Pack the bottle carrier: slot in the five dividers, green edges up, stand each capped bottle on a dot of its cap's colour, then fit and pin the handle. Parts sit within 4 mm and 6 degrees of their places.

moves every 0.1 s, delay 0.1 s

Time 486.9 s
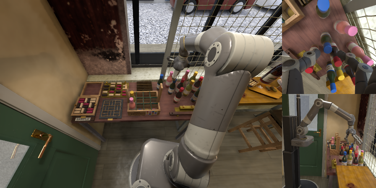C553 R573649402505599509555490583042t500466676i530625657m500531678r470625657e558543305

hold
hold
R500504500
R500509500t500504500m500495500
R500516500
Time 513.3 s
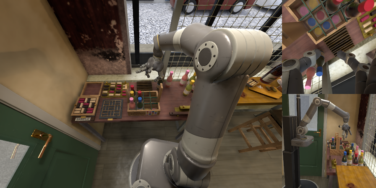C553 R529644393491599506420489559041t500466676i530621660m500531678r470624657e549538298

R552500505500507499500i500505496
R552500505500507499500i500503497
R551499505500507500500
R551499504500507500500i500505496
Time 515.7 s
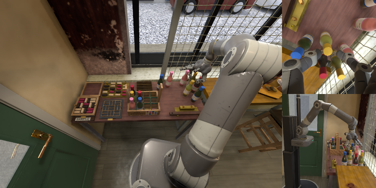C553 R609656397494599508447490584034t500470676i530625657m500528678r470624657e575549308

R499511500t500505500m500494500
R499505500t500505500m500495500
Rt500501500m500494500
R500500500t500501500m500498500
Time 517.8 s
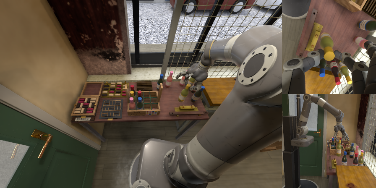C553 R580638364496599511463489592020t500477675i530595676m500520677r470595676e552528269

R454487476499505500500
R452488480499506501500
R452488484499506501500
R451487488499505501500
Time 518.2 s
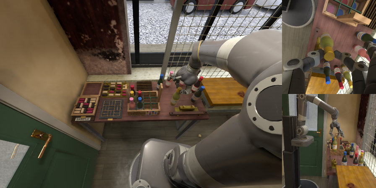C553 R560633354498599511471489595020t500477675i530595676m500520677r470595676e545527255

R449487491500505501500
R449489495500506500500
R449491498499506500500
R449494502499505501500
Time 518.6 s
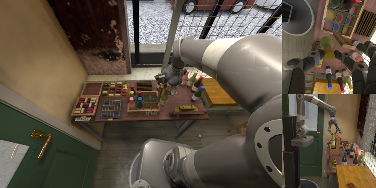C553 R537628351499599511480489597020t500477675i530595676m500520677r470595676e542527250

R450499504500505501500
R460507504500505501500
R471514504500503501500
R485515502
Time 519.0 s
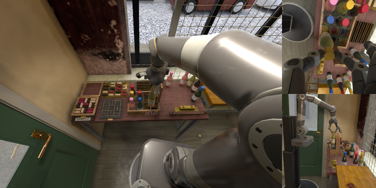C553 R517629352499600510488490599020t500477675i530595676m500520677r470595676e542527257

R496511500
R500505499
hold
hold
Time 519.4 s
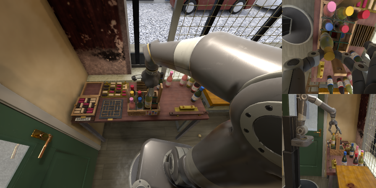C553 R515634352499599510488490599020t500477675i530595676m500520677r470595676e542527258

hold
R501503500
R501508501500501500500
R501512501
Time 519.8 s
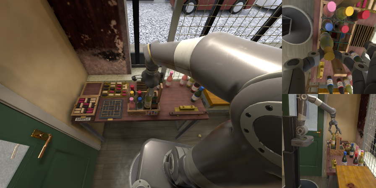C553 R515635353499599510488490599020t500477675i530595676m500520677r470595676e542527259

R501515500
R500518500
R500520500
R500524500
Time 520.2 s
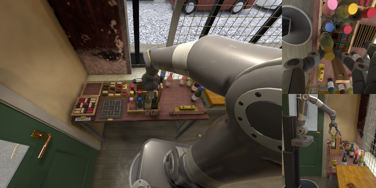C553 R515643353499599510489490599020t500477675i530595676m500520677r470595676e543527264

R500526499
R500523499
R500517500
R500511499
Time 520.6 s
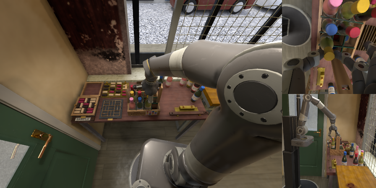C553 R515654353499600510488490599020t500477675i530595676m500520677r470595676e543528270

R501508499t500527488m500460478
Rt500510497m500485495
Rt500499500m500500501
R500500500t500498500m500502500
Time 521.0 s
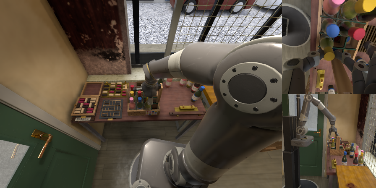C553 R515657353499599510488490599022t500476675i530595676m500521678r470595676e543529272

Rt500497500m500502500
Rt500496499m500503499
Rt500491500i500514493m500509500r500514493
Rt500490500i500520489m500508500r500517491
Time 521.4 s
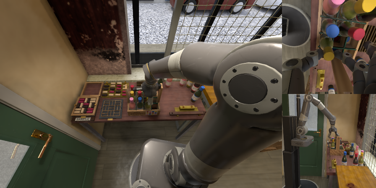C553 R515657353499599510489490599029t500472675i530595676m500524678r470596676e543529272

Rt500493500r500516490
R500498500t500499501i500515489r500515489
R500494500i500512491r500513490
R500486500i500509493
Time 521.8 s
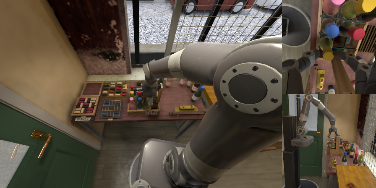C553 R515656353499599510489490599043t500465676i530617663m500531678r470617663e543528271

R501475501t500501500r500505496
R504466502i500501499
R510459504
R518457509500501500500i500502498
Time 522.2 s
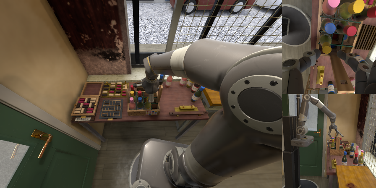C553 R516644353499599511489489599042t500466676i530623659m500531678r470624657e543527262

R529463514500502500500
R538474519499503500500
R544487522499503500500i500503497
R546497523500503499500
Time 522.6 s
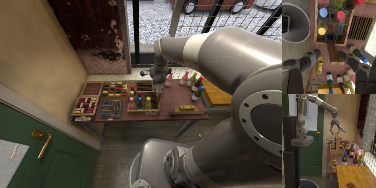C553 R530629360499599511492489599042t500466676i530622659m500531678r470625657e544527262

R547504523500503499500
R546508522500503500500
R546510522500503500500
R547510522501503499500
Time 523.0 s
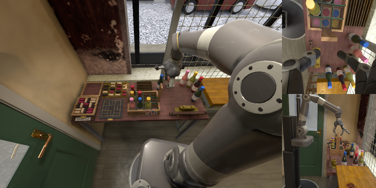C553 R551632370499600510496490599042t500466676i530622659m500531678r470625657e549529272

R546510522501503499500
R545510522500503500500
R546510523500504500500
R546510523501504499500
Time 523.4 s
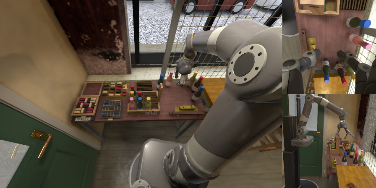C553 R571636380499600509501491600042t500466676i530622659m500531678r470625657e556532284

R546510522501503499500
R546510521501503499500
R546511522501503500500
R546510522501503500500
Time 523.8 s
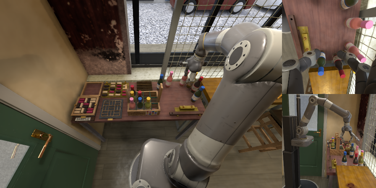C553 R592641390500600510506490599042t500466676i530622659m500531678r470625657e565539296

R546510522501503499500
R546510522501503499500
R545510523501503500500
R543510521501503500500
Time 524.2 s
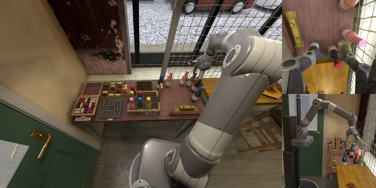C553 R613645400501600510511490599042t500466676i530622659m500531678r470625657e576550308

R538509518500502499500
R531506515500502499500
R520504510
R511502505
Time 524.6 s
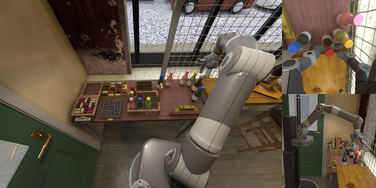C553 R629649407501600509514491599042t500466676i530622659m500531678r470625657e583560315

R504501502
hold
R500500500
hold
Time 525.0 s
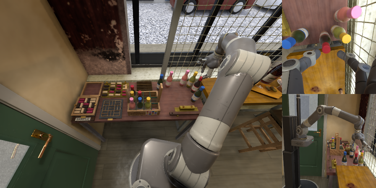C553 R630649408501600510514490599042t500466676i530622659m500531678r470625657e584561316

hold
R500500499501498500500
R500500498501495500500
R500499497500494500500
R500499498500495500500
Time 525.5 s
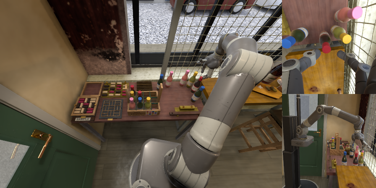C553 R631649408501599511509489599042t500466676i530622659m500531678r470625657e584560315

hold
hold
R500504500
R500509500t500504500i500502498m500496500
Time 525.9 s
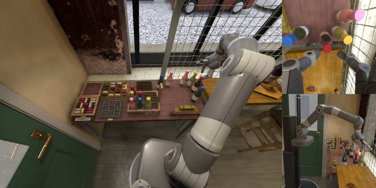C553 R631649407501599511506489599042t500466676i530622659m500531678r470625657e584560315

R500516499t500505500m500495500
R500520499t500505500m500495500
R500517500t500505500i500503497m500495500
R499512500t500505500m500495500
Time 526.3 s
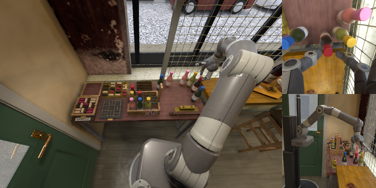C553 R630657407501599511506489599033t500471676i530621660m500527678r470624657e585561316

R499506500t500505500m500495500
Rt500500499m500495500
Rt500499500m500499500
Rt500514495i500502498m500481492r500498502
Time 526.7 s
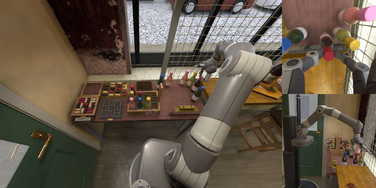C553 R630659407501599511506489599026t500473676i530621661m500522678r470625657e585562316

Rt500528489i500499501m500463481r500495505
Rt500538481i500495504m500451468r500492506
R500498500t500536482i500493505m500451469r500492507
R500493500i500492506m500450469r500492506
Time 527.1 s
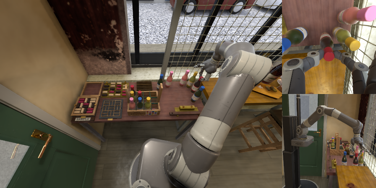C553 R630659407501599511506489599020t500477675i530615665m500520677r470617663e585562316

R500486500i500492505r500492506
R500475499i500492505r500492505
R500464499i500493504r500492505
R500454500i500493504r500493504
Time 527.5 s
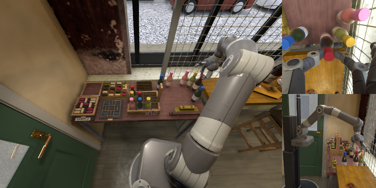C553 R630649407501599511506489599020t500477675i530606671m500520677r470607670e584559314

R500449500i500494503r500493504
R499453500i500494503r500494503
R497460500499499500500i500495502r500495503
R485471500499498500500i500495502r500496502
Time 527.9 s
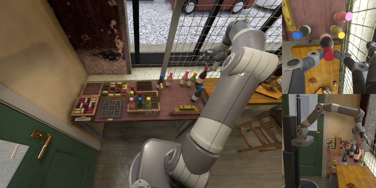C553 R630629407501599511505489599020t500477675i530599675m500520677r470600674e582557313

R472480500500496500500
R459486499500494500500
R451490499499493500500e483483488
R448494499499492500500i500499501r500498500e483484488
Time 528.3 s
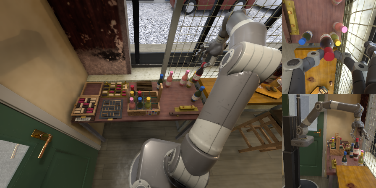C553 R613623407500599510497490599020t500477675i530596676m500520677r470597676e575550309

R447495498500491501500
R447496496500492501500
R447496496500492500500
R448497496500492500500
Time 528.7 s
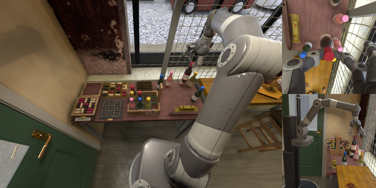C553 R590621406499599511484489598020t500477675i530595677m500520677r470595676e566543303

R448497494500492500500
R448497492500492500500
R448497491499492501500
R448497490499492501500
